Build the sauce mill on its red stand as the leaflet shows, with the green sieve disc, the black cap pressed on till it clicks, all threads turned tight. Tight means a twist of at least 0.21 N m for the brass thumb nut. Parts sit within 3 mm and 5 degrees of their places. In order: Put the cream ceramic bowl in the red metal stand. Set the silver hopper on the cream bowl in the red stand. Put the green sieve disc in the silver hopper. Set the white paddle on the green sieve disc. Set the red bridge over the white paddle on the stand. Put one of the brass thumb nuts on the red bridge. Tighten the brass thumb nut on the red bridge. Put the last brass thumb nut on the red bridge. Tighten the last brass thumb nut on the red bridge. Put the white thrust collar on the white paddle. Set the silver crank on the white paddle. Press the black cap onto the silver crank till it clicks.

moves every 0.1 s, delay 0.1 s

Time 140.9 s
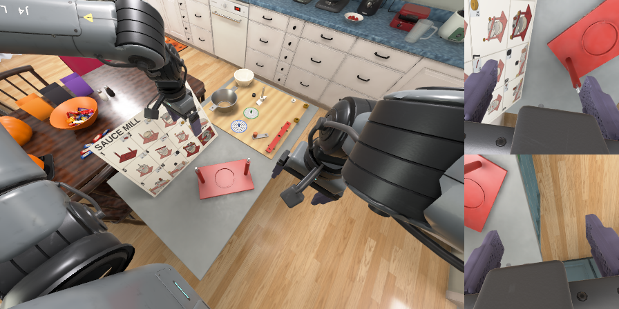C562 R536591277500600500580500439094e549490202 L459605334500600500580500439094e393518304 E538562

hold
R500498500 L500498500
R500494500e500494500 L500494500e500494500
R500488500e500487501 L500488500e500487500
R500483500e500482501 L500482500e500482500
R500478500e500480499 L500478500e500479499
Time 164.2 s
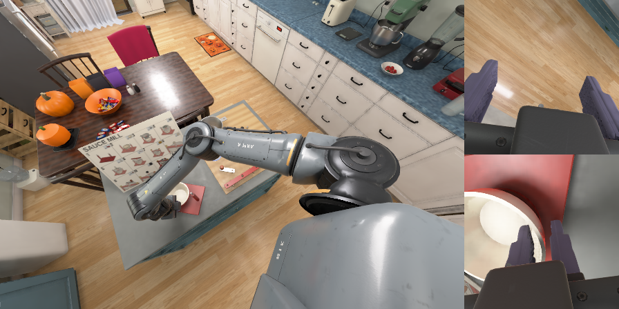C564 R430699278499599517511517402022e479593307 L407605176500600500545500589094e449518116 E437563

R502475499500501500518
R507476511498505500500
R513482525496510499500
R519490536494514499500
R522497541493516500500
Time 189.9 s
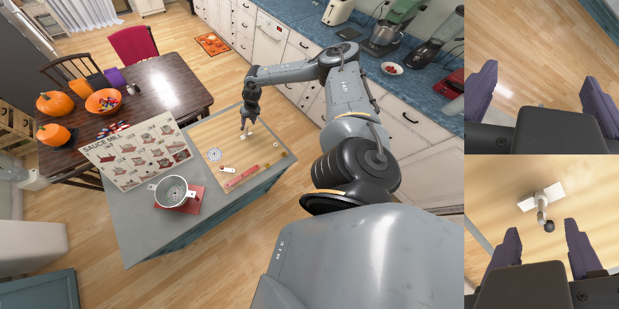C564 R520679390499600499405499468050e574570357 L407605176500600500545500589094e449518116 E437563

hold
R500504500
R500509500501500499500
R500516500
R499522500
R500524500
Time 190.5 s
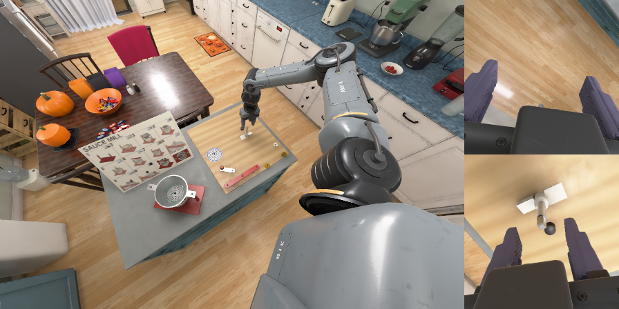C564 R520683390500600500405500468050e572571358 L407605176500600500545500589094e449518116 E437563

R500522500
R500521500
R500521500
R500517500
R500511500
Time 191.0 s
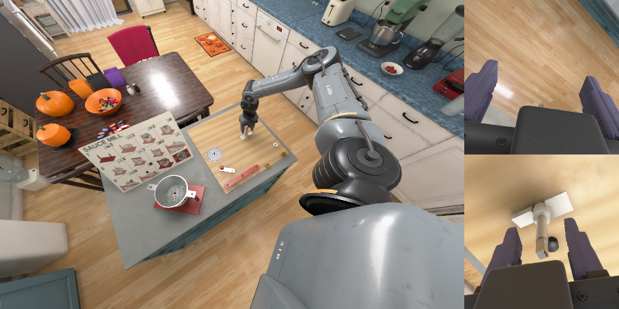C564 R520695390500600500405500468050e565575359 L407605176500600500545500589094e449518116 E437563

R500505500
hold
hold
R500499500500500500460
R500499500500500500460
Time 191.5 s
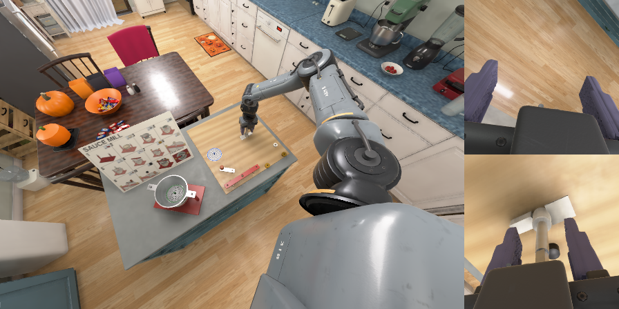C564 R520698390500600500405500468050e563576359 L407605176500600500545500589094e449518116 E437563

R500500500500500500460
hold
hold
R500500500500500500460
R500500500500500500473
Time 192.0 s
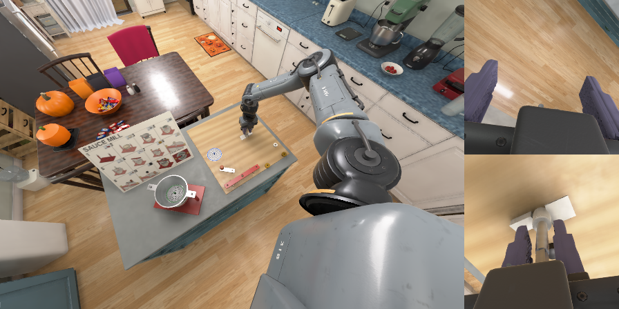C564 R520698390500600500405500468020e564576359 L407605176500600500545500589094e449518116 E437563

hold
hold
hold
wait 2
R500495500
R499489500
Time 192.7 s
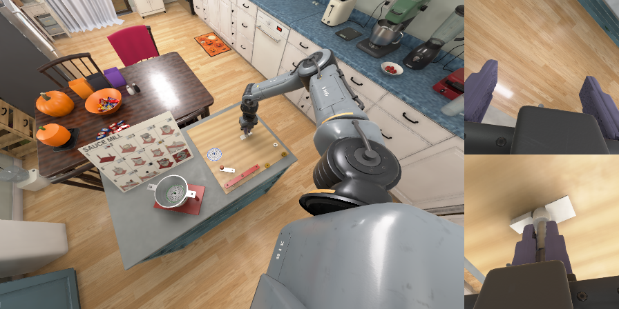C564 R520698390500600500405500468012e564576359 L407605176500600500545500589094e449518116 E437563

R498479500
R496472496500501500500
R485473484500504500500
R473478472500506500500
R467481466500507500500
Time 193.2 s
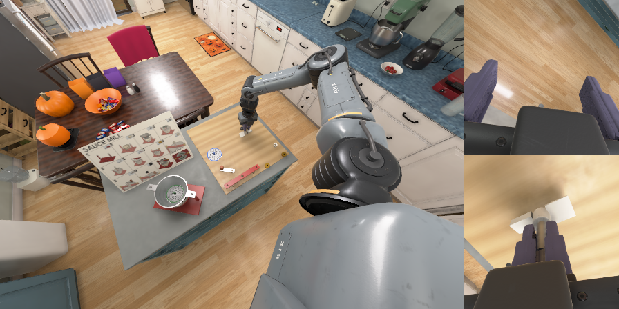C564 R517687387500600501404500471012e569572358 L407605176500600500545500589094e448518116 E437563

R467481465499508500500
R466481464499508499500
R465482464500508499500
R466482464500508500500e477493503
R467482465500507500500
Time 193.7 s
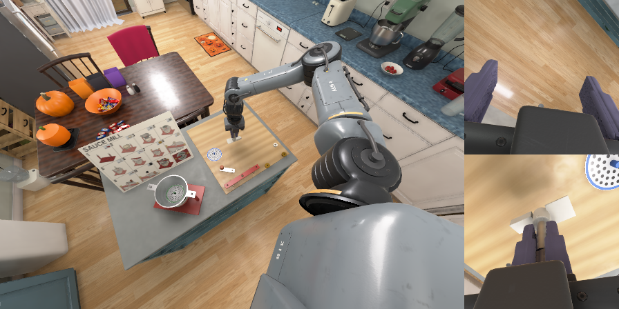C564 R498676367500600501401501486012e562571360 L407605176500600500545500589094e449518116 E437563

R466482465500507500500
R465483464499508500500
R466484464499508500500
R466485463500508500500
R465486463500508500500e460494495
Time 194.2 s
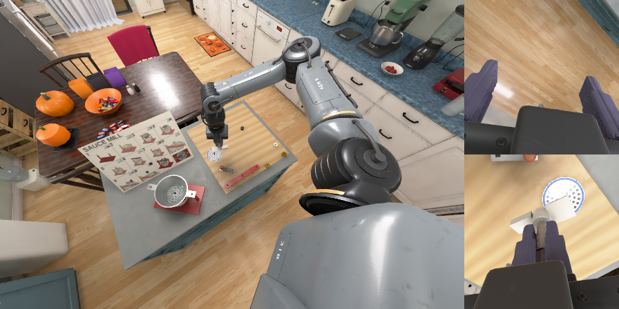C564 R480667347500600500400500500012e545568360 L407605176500600500545500589094e449518116 E437563

R464487463500508500500e458494493
R464488463500508500500e457493489
R465490463499508500500e456489485 Le500500501
R464491463499508500500e456484482
R464493463500508500500e455487478
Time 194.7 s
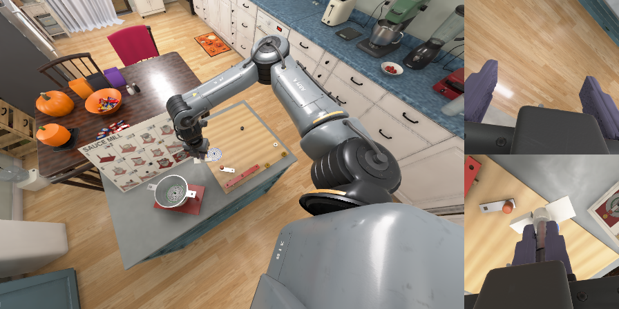C564 R460660326500600500401500516012e522564354 L407605176500600500545500589094e449518116 E437563

R464495462500509500500e457492475
R464496462500509501500
R465497463500508501500e462497471
R465499463500508500500e461495466
R468505467500507500500e466500467
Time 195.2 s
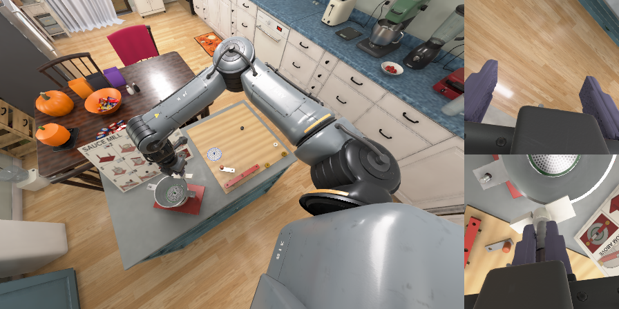C564 R440657305500600500405500532012e498560340 L407604176500600500545500589094e449517116 E437563

R475512473500505500500
R484519484500504501500
R492523492500502501500
R498520498
R499513500
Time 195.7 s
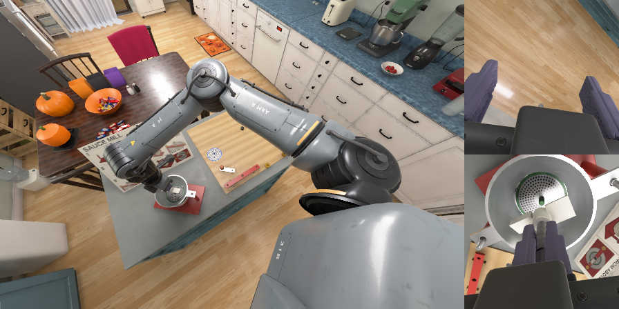C564 R429665292500600500409500541012e485565327 L407605176500600500545500589094e449518116 E437563

hold
R500501500
hold
hold
R500504500
R500509499
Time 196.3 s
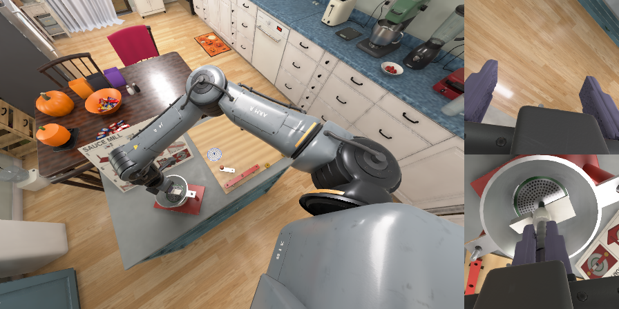C564 R428669292500600500409500541012e485567326 L407605176500600500545500589094e449518116 E437563

R501512499
R500513500
R500514500
R500513500
R500511500
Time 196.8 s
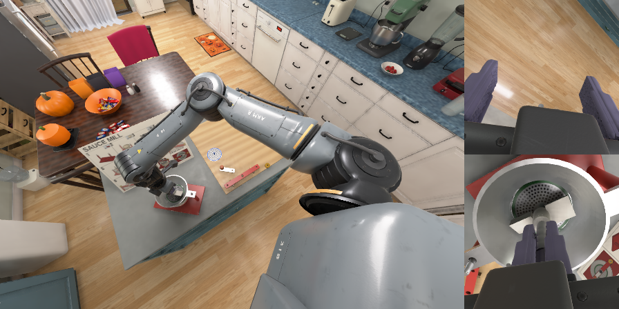C564 R428675292500600500409500541012e484571325 L407605176500600500545500589094e449518116 E437563

R500509500
hold
hold
R500502500500501500518
hold
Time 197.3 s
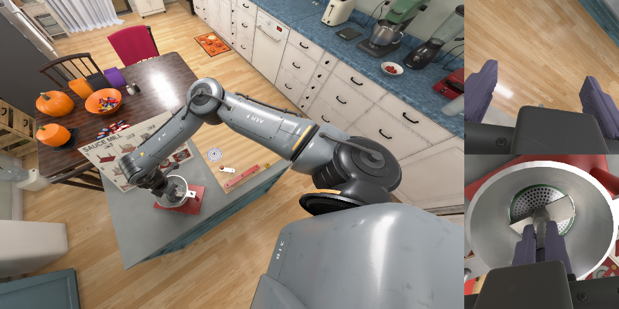C564 R428679292500600500409500541012e484573324 L407605176500600500545500589094e449518116 E437563

hold
hold
R500501501
hold
hold
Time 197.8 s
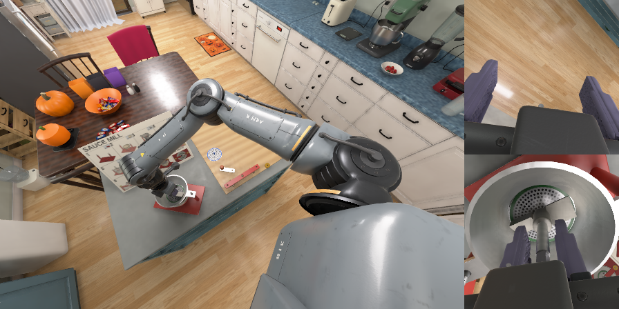C564 R428679292500600500409500541030e484574324 L407605176500600500545500589094e449518116 E437563

hold
R500495500
R500489500
R500479500
R500472499e502479503
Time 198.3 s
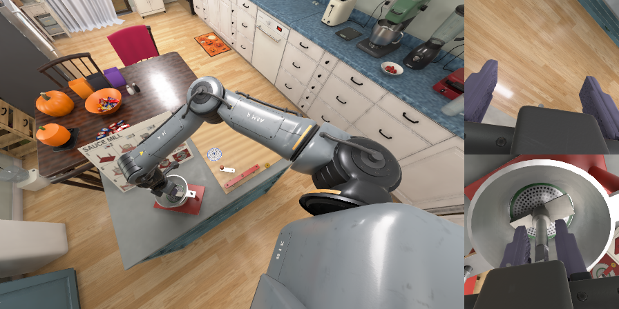C564 R428677292500600500409500542030e484572325 L407605176500600500545500589094e449518116 E437563

R499467500e502476504
R503468501500500500526
R518478505500503499500
R533490511500506499500
R543500515500508500500
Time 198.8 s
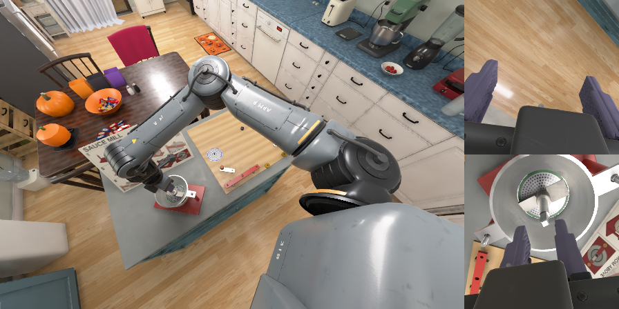C564 R432662293500600500410500543030e488562329 L407605176500600500545500589094e449518116 E437563

R549506516500509500500
R550509516500510500500
R549510516500510500500
R549511516500509499500e536503523
R549513516500509499500
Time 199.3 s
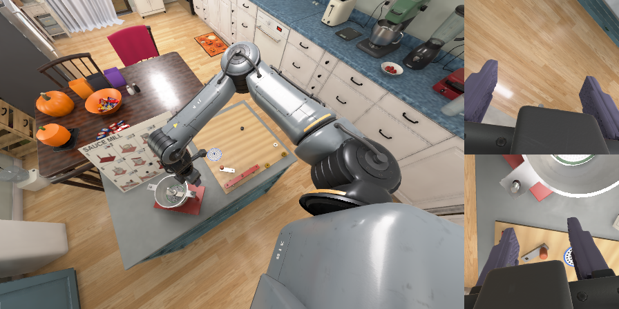C564 R458664302499600500419499558056e507565346 L407605176500600500545500589094e449518116 E437563

R548515516500509500500
R548518516500509500500
R547520515500509499500
R545522515500509499500
R544524515500509500500
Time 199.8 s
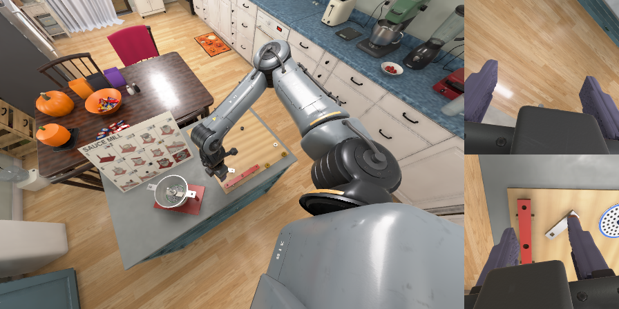C564 R484673311500600501430500572056e530569357 L407605176500600500545500589094e449518116 E437563

R544525514500508500500e543510506
R541527513500508500500e544512504
R537528512500507500500e543515501
R528527510500505500500e530512499
R517525506500503500500e512508499
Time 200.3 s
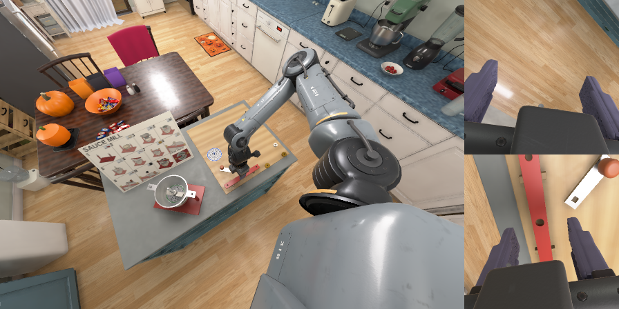C564 R508688319500600500442500582056e554577359 L407605176500600500545500589094e449518116 E437563

R507520503
R502513501
R500506500
hold
hold
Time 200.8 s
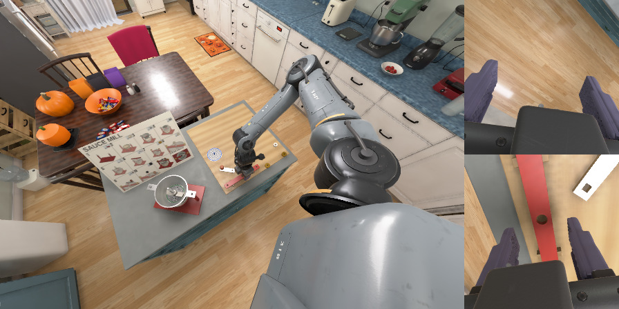C564 R512697320500600500445500583056e556580359 L407605176500600500545500589094e449518116 E437563

R500500500
R500501500
R500503500
R500507499
R500512499
R500516500499500501500e501510498
R500518501e502513497
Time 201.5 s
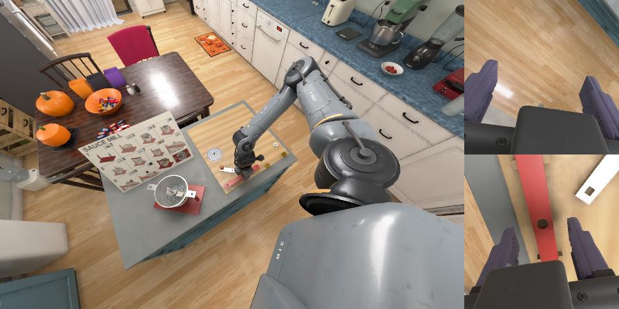C564 R512700320500600500445500583056e554582359 L407605176500600500545500589094e449518116 E437563

R501517500e496511497
R499513499
R500508500
R500504500
hold
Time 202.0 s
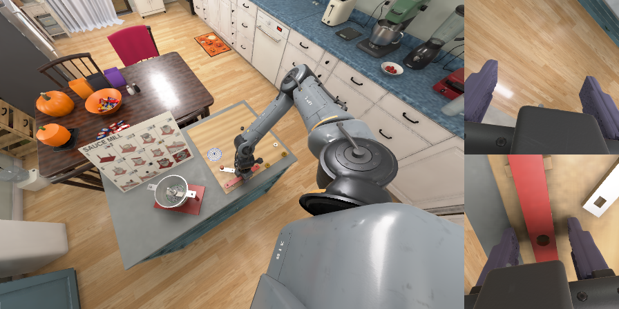C564 R512708320500600499445500583056e553587358 L407605176500600500545500589094e449518116 E437563

hold
R500500500500500500460
R500500501500500500460
R500500500500500500460
hold
R500500500500500500460
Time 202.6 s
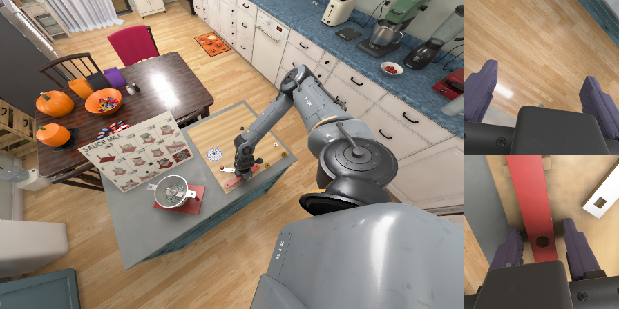C564 R512709320500600499445500583039e553587358 L407605176500600500545500589094e449518116 E437563

R500500500500500500468
hold
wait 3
R500495500
R500488500
R500478501
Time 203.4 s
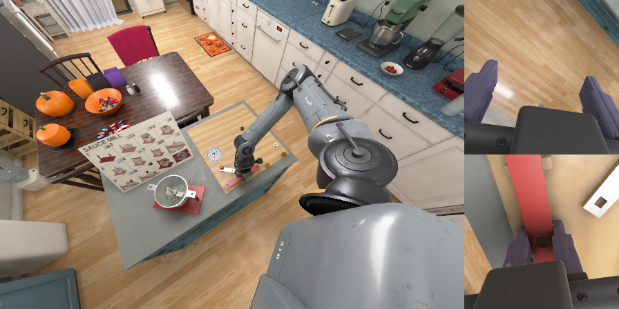C564 R512708320500600499445500583026e553587358 L407605176500600500545500589094e449518116 E437563

R499469500500501500500
R492461497500502500500
R482458494500504500500
R469463490500508499500e473490502
R460470487500510499500e457493500
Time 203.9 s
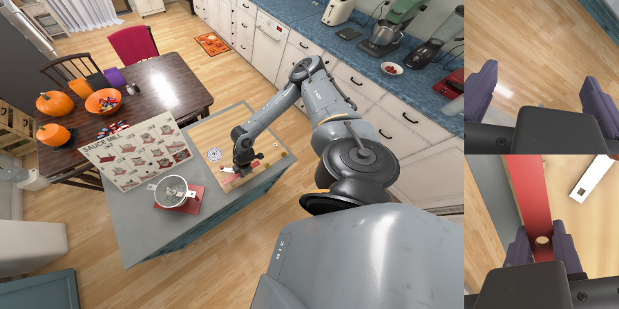C564 R508690319499600500448500585026e557580359 L407605176500600500545500589094e449518116 E437563

R455473486500511500500e453493497
R455473485500511500500
R455473485500511500500
R455474485500512500500
R454476485500512500500e454484487
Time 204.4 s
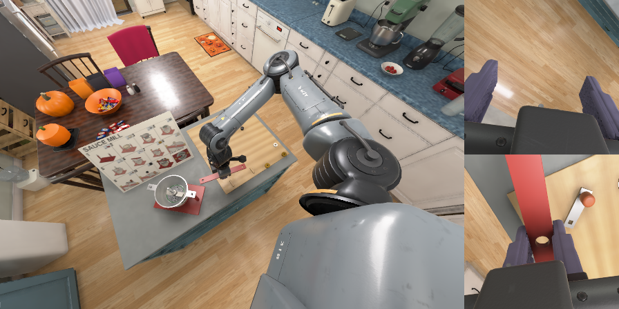C564 R485674311499600500466500594026e533575357 L407605176500600500545500589094e449518116 E437563

R453477484500511500500e452480483
R452479484500512500500e455478481
R452483484500512500500e457479477
R451486485500512501500e461488475
R450489484500513501500e462490472
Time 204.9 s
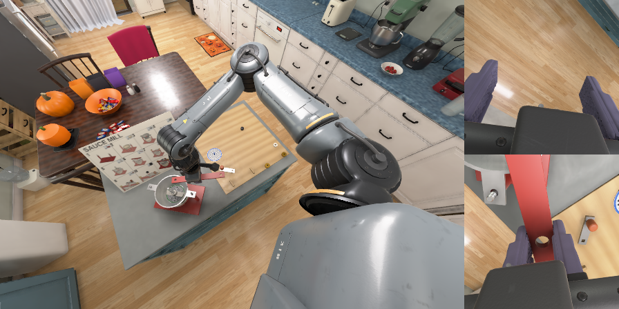C564 R459662302500600500489500599026e508565347 L407605176500600500545500589094e449518116 E437563

R450492483500513500500e462488469
R452495484500512500500e464495466
R460502487500510501500e472502471
R471509491500507501500e480508477
R485512495
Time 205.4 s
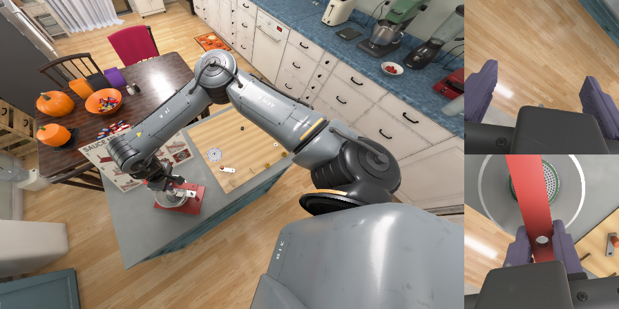C564 R432659293500600500513500599026e489562331 L407605176500600500545500589094e449518116 E437563

R495511499500501501500
R500506501
hold
hold
hold
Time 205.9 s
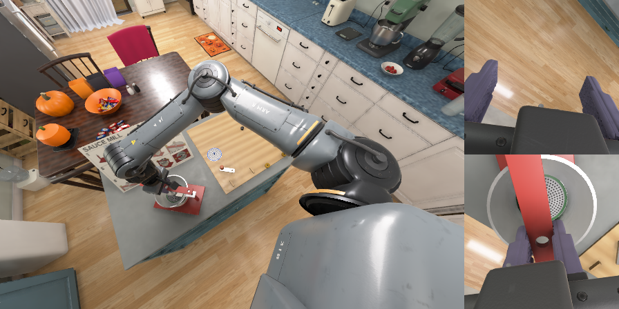C564 R428663292499600500516500599026e486565328 L407605176500600500545500589094e449518116 E437563

R500504500
R499509500501499499500
R500511500
R500510500500500500500
R500511500
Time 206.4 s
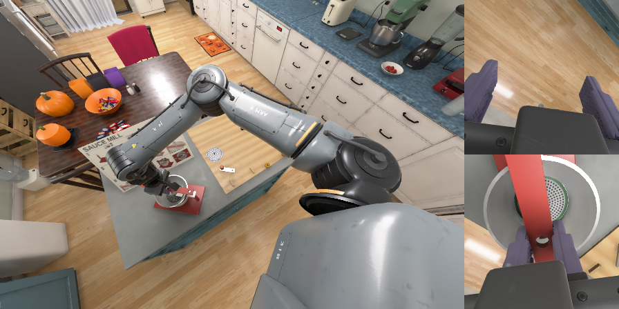C564 R428667292500600501515499599026e485567326 L407605176500600500545500589094e449518116 E437563

R499513500
R499511500
R501508500
R501505500
hold
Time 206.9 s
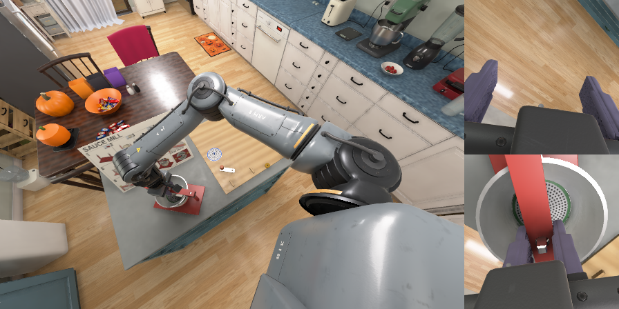C564 R428673292500600500515500599026e485571326 L407605176500600500545500589094e449518116 E437563

hold
R499499500
hold
R500502500
R500505500
R500506500
R500506500
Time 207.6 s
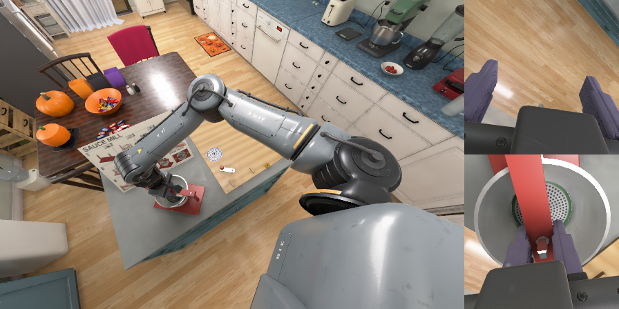C564 R428675292500600500515500599026e485572325 L407605176500600500545500589094e449518116 E437563

R500507500
R500506500
hold
hold
R500502500500500500516
hold
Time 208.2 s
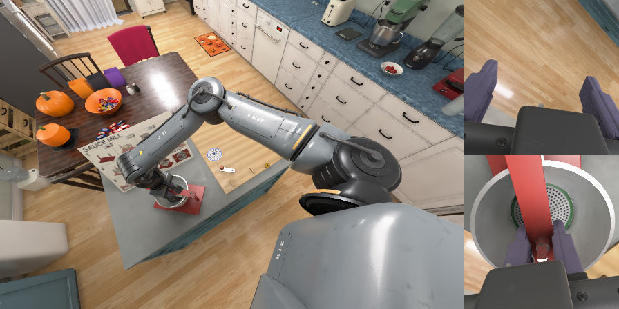C564 R428677292500600500515500599026e484574325 L407605176500600500545500589094e449518116 E437563

hold
hold
hold
hold
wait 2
R500495500
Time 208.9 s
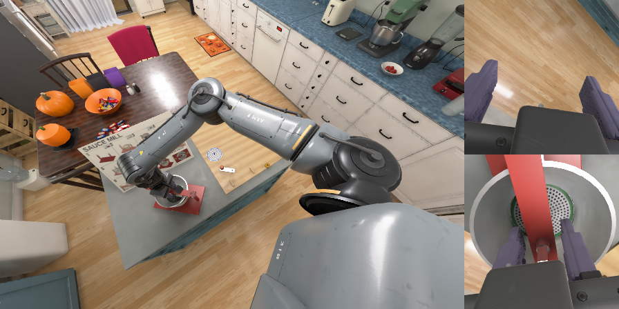C564 R428677292500600500515500599042e484574325 L407605176500600500545500589094e449518116 E437563

R500488500
R500479501
R500472500e501480504
R502468501500498500500
R507468503500494500514
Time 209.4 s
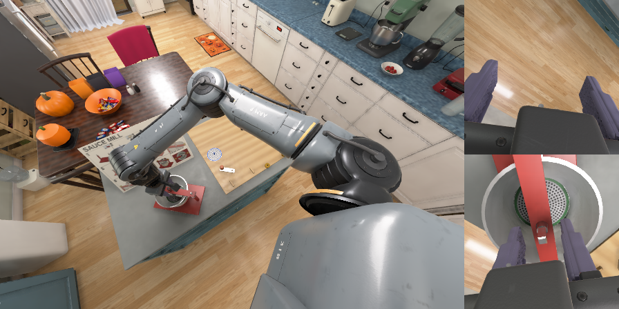C564 R428667292499600500515500599042e485568326 L407605176500600500545500589094e449518116 E437563

R520481507500483500500
R533494512500472499500
R540501515500466499500
R541501515500465500500e527488523
R541501514500465500500
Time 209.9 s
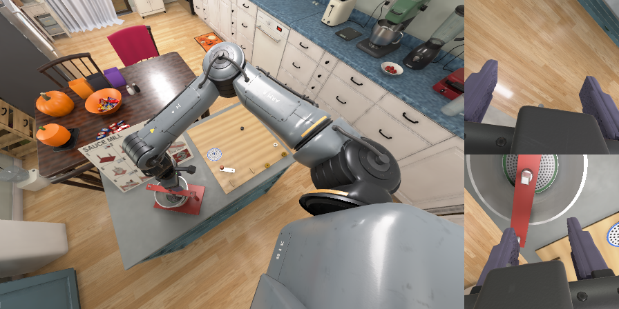C564 R443660298499600500470499595056e495560337 L407605176500600500545500589094e449518116 E437563

R541501515500465500500
R540502515500465499500
R540504515500465499500
R540505514500465500500e532495517
R540507515500465500500e534501517
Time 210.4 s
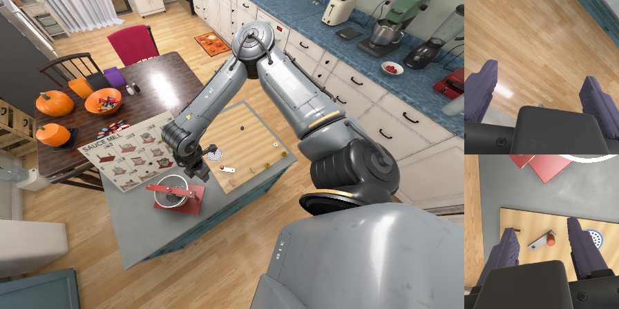C564 R466661306499600500416499555056e512556349 L407604176500600500545500589094e449518116 E437563

R540508515500465499500e537511517
R541510514500465499500e542516517
R541511515500465500500e545517514
R540512515500465500500e546518511
R541514515500465500500e548518508
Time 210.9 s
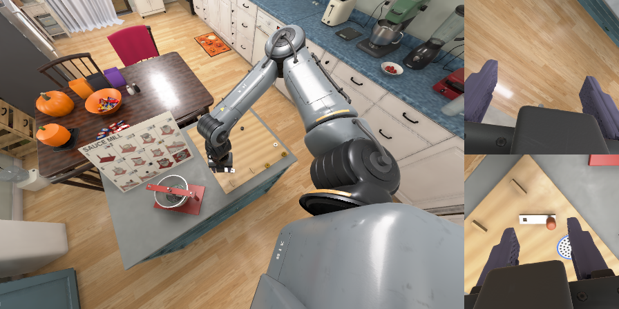C564 R488667315499600500400499490056e534561358 L407605176500600500545500589094e449518116 E437563

R540515514500465500500e551517505
R540517515500465500500e552516501
R540518515500465500500e550513496
R541518515500465500500e551510493
R541517515500464500500
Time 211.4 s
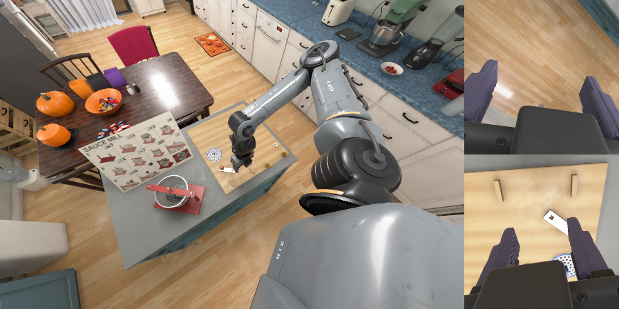C564 R511676323500600499428499430056e562570359 L407605176500600500545500589094e449518116 E437563

R540517515500464500500
R540518514500465500500
R540518515500465500500
R541517515500465500500e538495484
R539517515500465501500
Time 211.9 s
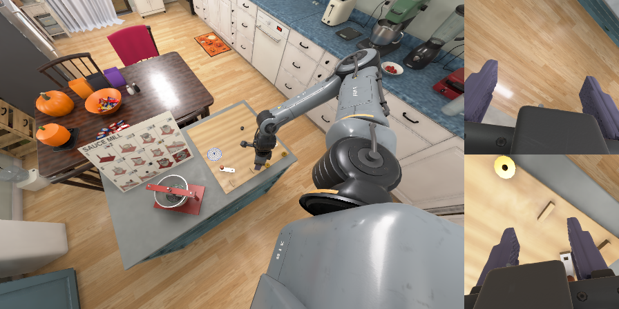C564 R534686331501600499488499401056e588572352 L407604176500600500545500589094e449518116 E437563

R537517514500467501500
R528519510500475501500
R518521506500484500500
R508517504501492500500e490500507
R502512501
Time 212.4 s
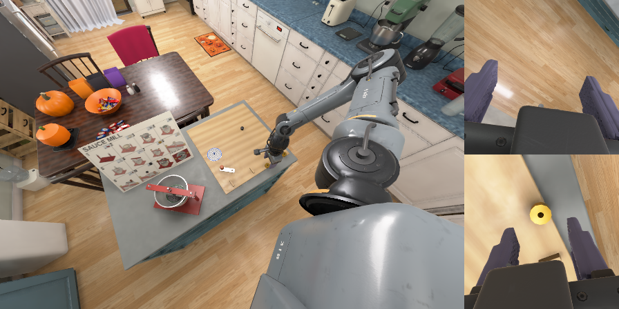C564 R549696337501600500533499406056e598569347 L407605176500600500545500589094e449518116 E437563

R500507499500500500500
hold
hold
hold
R500504501500499500500
R500510501
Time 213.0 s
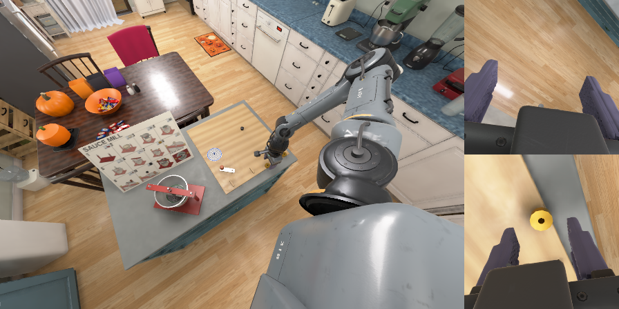C564 R549699337500600500534500406056e595570349 L407605176500600500545500589094e449518116 E437563

R500516500
R500520500500499501500
R500518500
R501512500
R500505500
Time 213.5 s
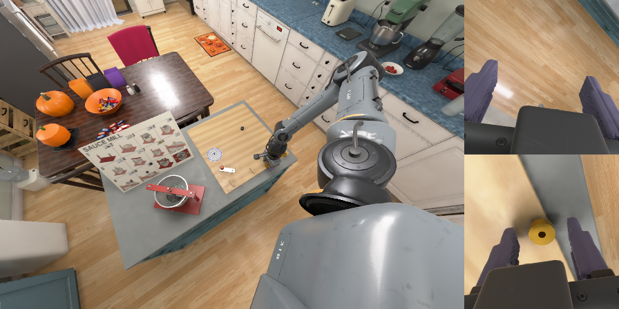C564 R549707337500600500536500407056e588574352 L407605176500600500545500589094e449518116 E437563

hold
R500500500
R500500501500500500460
R500500501500500500460
R500500500500500500460
hold
R500500500500500500460
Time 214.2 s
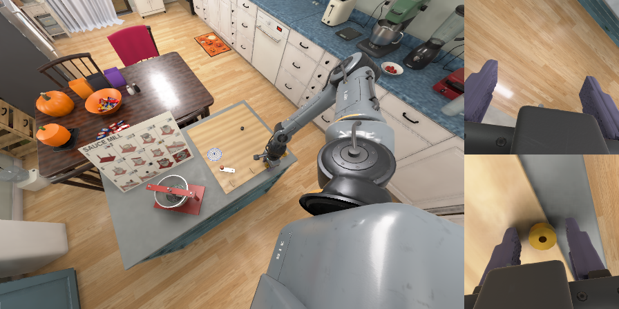C564 R549709337500600500536500407045e587574353 L407605176500600500545500589094e449518116 E437563

R500500500500500500462
hold
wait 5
R500495500
R499488500
R498478499500499500500
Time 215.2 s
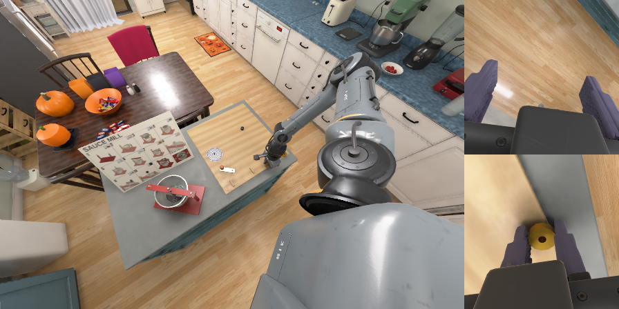C564 R549708337500600500536500407029e588574352 L407605176500600500545500589094e449518116 E437563

R494472497500498500500
R479473490500492500500
R463477482500486499500
R455479478500483499500
R455480477500482500500
